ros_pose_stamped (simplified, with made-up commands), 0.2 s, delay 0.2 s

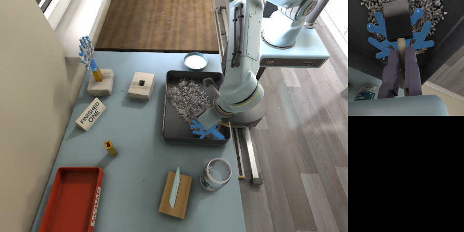R 543 -367 69, -19 -15 -97, -65 76 0, 9. Base. Camera 865 -497 614, -51 0 -86, -2 100 1
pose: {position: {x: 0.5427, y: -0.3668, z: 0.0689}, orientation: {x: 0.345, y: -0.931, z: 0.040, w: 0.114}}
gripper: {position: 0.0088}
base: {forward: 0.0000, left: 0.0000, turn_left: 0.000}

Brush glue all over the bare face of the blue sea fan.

pose: {position: {x: 0.5530, y: -0.3584, z: 0.0686}, orientation: {x: 0.346, y: -0.932, z: 0.035, w: 0.104}}
gripper: {position: 0.0000}
